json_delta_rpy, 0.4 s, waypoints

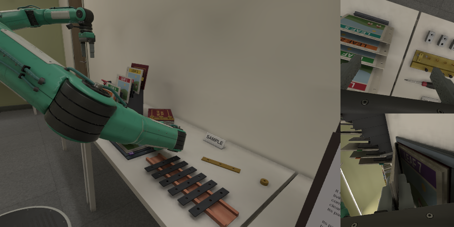R 558 -339 56, 10 97 -24, -3 -24 -97, 5. L 543 197 363, 0 0 -100, 0 100 0, 110. Base. Camera 97 -930 395, 69 66 -31, 71 -71 6

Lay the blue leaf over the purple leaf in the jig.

{"right": {"position": {"x": 0.3, "y": 0.2, "z": -0.3}, "rotation": {"roll": 0.0, "pitch": 0.0, "yaw": 0.1}, "grip": 0.42}, "left": {"position": {"x": 0.0, "y": 0.1, "z": 0.0}}, "base": {"forward": 0.1, "left": 0.0, "turn_left": 0.0}}
